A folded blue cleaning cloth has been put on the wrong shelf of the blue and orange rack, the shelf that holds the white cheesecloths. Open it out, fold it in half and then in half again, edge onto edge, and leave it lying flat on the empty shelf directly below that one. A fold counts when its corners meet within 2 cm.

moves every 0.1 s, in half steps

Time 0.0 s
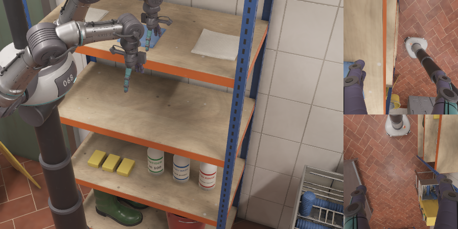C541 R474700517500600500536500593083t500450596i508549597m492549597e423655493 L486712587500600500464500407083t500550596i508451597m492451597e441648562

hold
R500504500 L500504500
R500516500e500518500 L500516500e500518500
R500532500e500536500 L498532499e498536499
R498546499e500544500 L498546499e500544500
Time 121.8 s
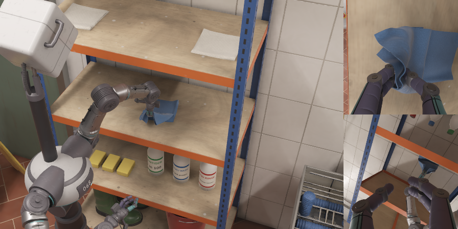C541 R467841518558500581429548551017t500485596i508514596m492514596e405839442 L482827623498595531526470592000t500506597i508498598m492498598e441768576

L490506455519500494500
L489510456521500494500
L490516459521500494500
L491520463521500494500
L493514477
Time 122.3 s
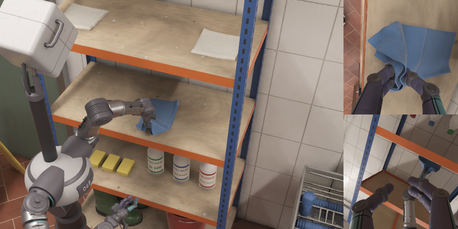C541 R467841518558500581429548551017t500485596i508514596m492514596e405839442 L479830611504587549524452584000t500506597i508498598m492498598e437770559

hold
L500500500500500500500
hold
hold
hold
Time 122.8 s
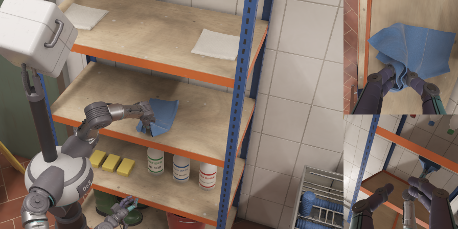C541 R467841518558500581429548551017t500485596i508514596m492514596e405839442 L479830610504586550524450583000t500506597i508498598m492498598e437771557

hold
hold
L506488525486500504500
L511478550472500508500
L513476563468500508500
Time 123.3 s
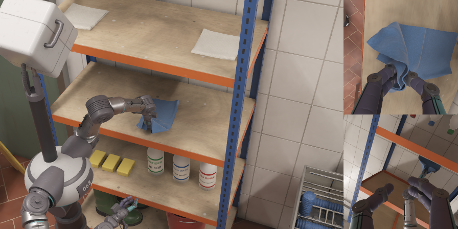C541 R467841518558500581429548551017t500485596i508514596m492514596e405839442 L480828615502591541525460588000t500506597i508498598m492498598e438768566

L514476561468500508500
L514478559470500509500e523502590
L514482561472500510500e525512584
L514486561477500507500e525520580
L514488559479500506500e524526575
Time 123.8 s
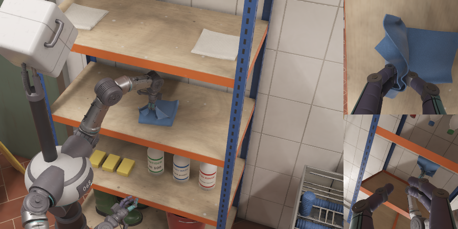C541 R467841518558500581429548551017t500485596i508514596m492514596e405839442 L484823631494599515527487595000t500506597i508498598m492498598e444769591

L515490557484500505500e524532567
L516492556486500504500
L515496549491500501500
L512500542494500500500
L506500525
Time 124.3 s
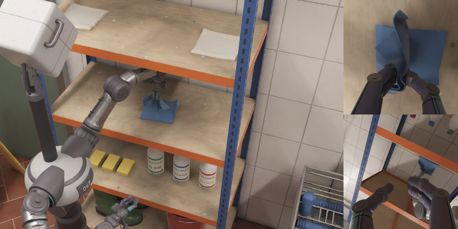C541 R467841518558500581429548551017t500485596i508514596m492514596e405839442 L487822645491600503527499596000t500506597i508498598m492498598e450779606

hold
hold
L500498500
hold
hold
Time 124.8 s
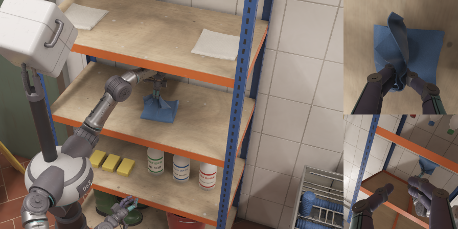C541 R467841518558500581429548551017t500485596i508514596m492514596e405839442 L488822646491600503527500596000t500506597i508498598m492498598e450780608

hold
hold
hold
hold
hold
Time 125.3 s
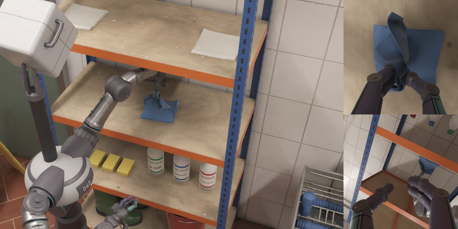C541 R467841518558500581429548551017t500485596i508514596m492514596e405839442 L488822646491600503527500596000t500506597i508498598m492498598e450780608

hold
L500500500
hold
hold
hold
hold
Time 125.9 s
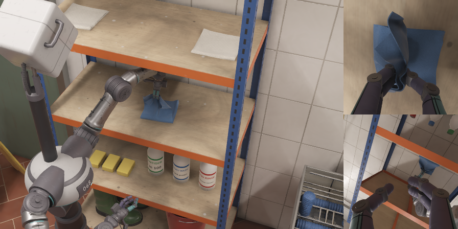C541 R467841518558500581429548551017t500485596i508514596m492514596e405839442 L488822646491600503527500596000t500506597i508498598m492498598e450780608

L504508514
L508516526
L509522530
L508524528
L508526526
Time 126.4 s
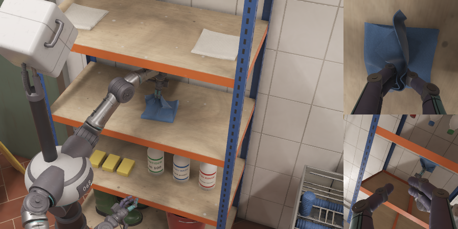C541 R467841518558500581429548551017t500485596i508514596m492514596e405839442 L490826652491600503528500596000t500506597i508498598m492498598e453786613

L509528524
L508530521
L506530521502500501500
L504530520503500499500
L505530518503500499500
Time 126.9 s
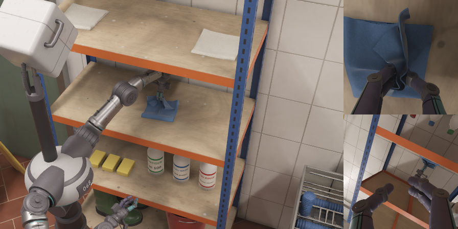C541 R467841518558500581429548551017t500485596i508514596m492514596e405839442 L492834658491600504527499596000t500506597i508498598m492498598e456794617

L503518509
hold
L500500500
hold
L499502502
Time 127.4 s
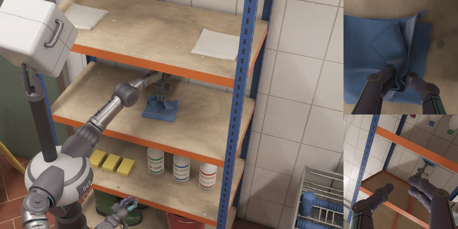C541 R467841518558500581429548551017t500485596i508514596m492514596e405839442 L492837660491600504527498596000t500506597i508498598m492498598e456796618

L501512504504500499500
L503522509507500498500
L503526509509500497500
L501524509511500497500m500509496
L500512506511500497500t500496497i500501498m500502498
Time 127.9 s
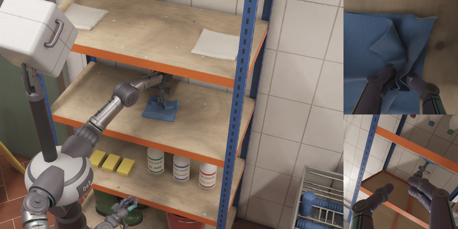C541 R467841518558500581429548551017t500485596i508514596m492514596e405839442 L493843662493599512527490596000t500506597i508498598m492498598e457795617

L501504504509500497500t500509500i500488500m500488500
L501500504508500496500t500518499i500480499m500479499
L501498504508500494500t500519500i500480500m500479499
L502496507511500493500t500512499m500486499
L503496509513500494500
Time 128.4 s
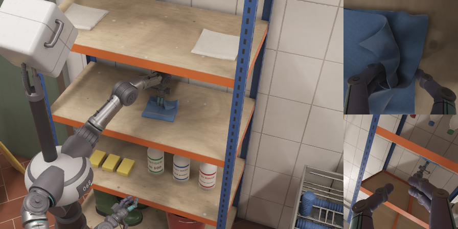C541 R467841518558500581429548551017t500485596i508514596m492514596e405839442 L493842664498598521527480594034t500524596i508478597m492478597e456791615

L502498513513500494500
L503496516513502494500
L505496516515502492500
L505496518515500492500
L505496518515500492500
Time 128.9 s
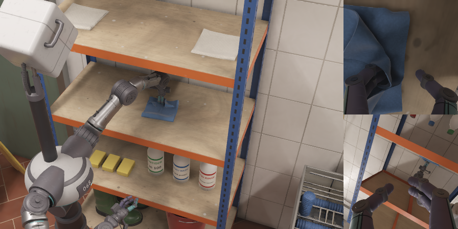C541 R467841518558500581429548551017t500485596i508514596m492514596e405839442 L494842668504594534525466591037t500524596i508476597m492476597e456790614

L505496518513502492500
L505494518513502494500
L503494516513502494500
L503496509
hold
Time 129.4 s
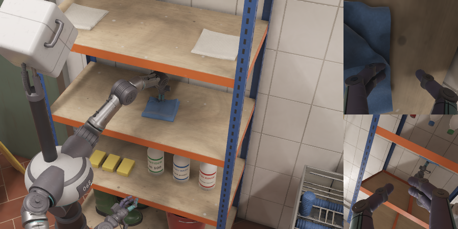C541 R467841518558500581429548551017t500485596i508514596m492514596e405839442 L496840672510590542525457587037t500524596i508476597m492476597e455789613

hold
hold
hold
L503480499
L507462498
L507454492
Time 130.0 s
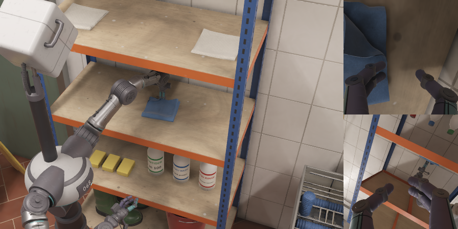C541 R467841518558500581429548551017t500485596i508514596m492514596e405839442 L497835672510590542525457587037t500524596i508476597m492476597e455788613

L502456486
L499472489
hold
hold
hold
L502492482496476486500e505488478
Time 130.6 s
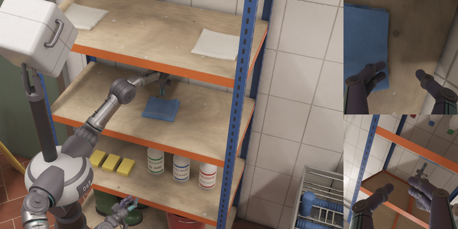C541 R467841518558500581429548551017t500485596i508514596m492514596e405839442 L497831670510590542525457587037t500524596i508476597m492476597e454786611

L504484461490454472500e503474459
L503482453490444465500
L505484453490444465500
L510488457487444468500
L515494461484442472500
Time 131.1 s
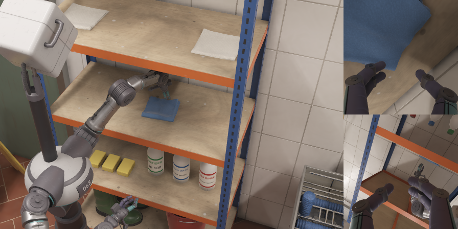C541 R467841518558500581429548551017t500485596i508514596m492514596e405839442 L498827658516590540470466589037t500524596i508476597m492476597e455780600

L521498463481442473500
L523498463481442473500
L523498463483442474500
L523500463483442474500
L523500463483444474500
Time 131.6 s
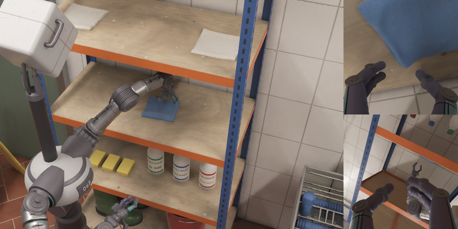C541 R467841518558500581429548551017t500485596i508514596m492514596e405839442 L504827648519592535422492562037t500524596i508476597m492476597e459781593

L519500466483448474500
L513500479489466484500
L504498493
hold
hold
